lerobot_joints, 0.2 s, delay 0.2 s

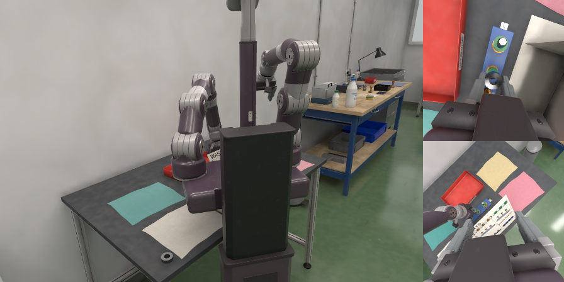R joints 1 -19 -12 134 1 44 -1, 350 -190 468, 54 0 -84, 0 -100 -1, 94. L joints -26 35 23 96 22 15 -45, 449 -22 117, 15 -18 -97, -77 -64 0, 36. Torso joints 806. Base. Camera -941 287 761, 92 -17 -34, -20 -98 -4
{"right_j1.pos": 0.5, "right_j2.pos": -18.9, "right_j3.pos": -11.8, "right_j4.pos": 133.7, "right_j5.pos": 0.7, "right_j6.pos": 44.4, "right_j7.pos": -0.7, "right_grip.pos": 100, "left_j1.pos": -25.7, "left_j2.pos": 35.4, "left_j3.pos": 23.0, "left_j4.pos": 95.7, "left_j5.pos": 21.9, "left_j6.pos": 14.8, "left_j7.pos": -45.2, "left_grip.pos": 38, "t1.pos": 806.3, "forward.pos": 0.0, "left.pos": 0.0, "turn_left.pos": 0.0}

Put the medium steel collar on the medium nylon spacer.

{"right_j1.pos": 0.5, "right_j2.pos": -18.9, "right_j3.pos": -11.8, "right_j4.pos": 133.8, "right_j5.pos": 0.7, "right_j6.pos": 44.4, "right_j7.pos": -0.7, "right_grip.pos": 100, "left_j1.pos": -25.9, "left_j2.pos": 36.4, "left_j3.pos": 22.9, "left_j4.pos": 95.5, "left_j5.pos": 20.8, "left_j6.pos": 14.2, "left_j7.pos": -44.1, "left_grip.pos": 33, "t1.pos": 806.3, "forward.pos": 0.0, "left.pos": 0.0, "turn_left.pos": 0.0}
